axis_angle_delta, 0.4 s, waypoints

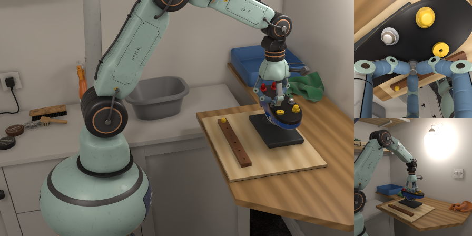R 489 133 1051, 0 0 -100, -81 -58 0, 11, tips 0 -14 132, 12 7 132, -12 7 132. Base. Camera 184 -1139 1690, 0 89 -46, 100 -4 -7

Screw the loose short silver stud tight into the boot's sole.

position: 0.0 0.0 0.0; rotation: 0.64 -0.14 -0.76 0.1; gripper: 2.0; thumb: 0.0 -0.4 0.0; index: 0.4 0.2 0.0; middle: -0.4 0.2 0.0
base: 0.0 0.0 0.0
